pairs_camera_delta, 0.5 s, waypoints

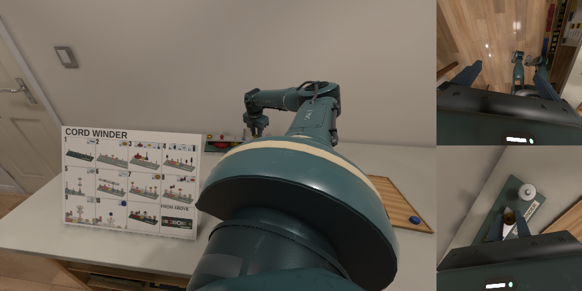R 189 -52 818, 22 68 70, 67 42 -61, 26. L -374 264 -113, 0 83 56, 41 -51 75, 110. Base. Head -66 34. Camera 493, 0 -83 -56

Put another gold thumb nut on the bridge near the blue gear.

R: position x=+0 y=+0 z=+0 grip=+16 | L: position x=+0 y=+0 z=+0 | base forward=+0 left=+0 turn_left=+0.0
